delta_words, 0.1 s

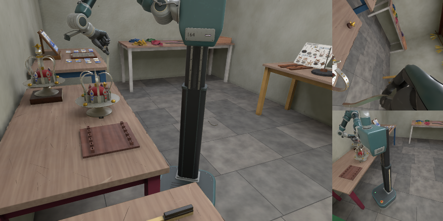R -313 200 1225, 56 82 12, -3 -13 99, 0, tips 16 37 124, 17 52 126, 6 45 63, -10 43 56, -22 42 51. Base. Camera 1308, 1 40 92, 100 -3 0

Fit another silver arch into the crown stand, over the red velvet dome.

R left 7 up 19 away 37 cw 16 open 1t501511496i501491497m500500500r500500500l501499501 B500500500
